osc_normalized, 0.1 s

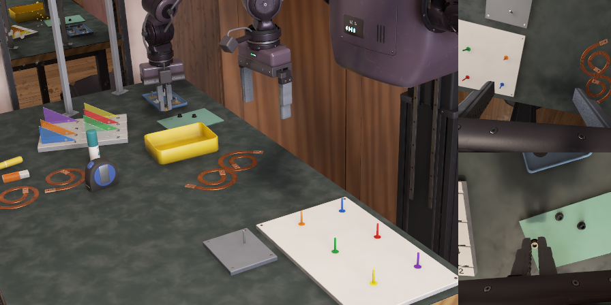R 292 -598 54, 0 0 -100, -95 30 0, 9. L 374 -35 248, 0 0 -100, 0 -100 0, 110. Base. Camera 1212 1092 811, -50 -75 -43, -82 57 -6

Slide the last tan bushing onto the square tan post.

[-0.039, -0.115, 0.032, 0.000, 0.000, 0.000, 1.00, -0.001, 0.002, 0.000, 0.000, 0.000, 0.000, -1.00, 0.000, 0.000, 0.000]
